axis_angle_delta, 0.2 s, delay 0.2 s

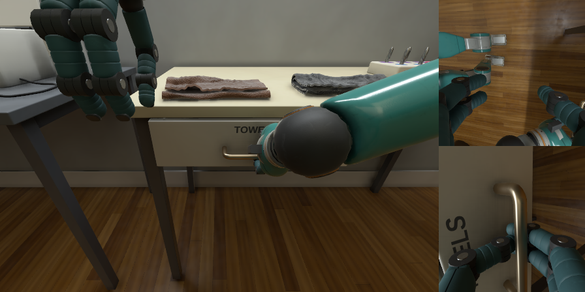R 551 -97 699, 82 -1 -57, -57 0 -82, 0, tips 0 4 138, 12 2 142, -12 2 142. L 367 85 879, -21 -1 -98, 98 -2 -21, 61, tips 0 40 145, 12 -38 147, -12 -38 147. Base. Head 0 30. Camera 186 0 928, 87 0 -50, 0 -100 0

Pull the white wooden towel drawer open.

right position: -0.6 0.1 0.3; rotation: 0.43 0.66 0.61 0.2; thumb: 0.0 2.0 -1.7; index: 0.0 -2.1 -1.2; middle: 0.0 -2.0 -1.2
left position: -0.1 0.0 0.0; gripper: 6.1; thumb: 0.0 0.0 0.0; index: 0.0 0.0 0.0; middle: 0.0 0.0 0.0
head: 0.1 -0.1
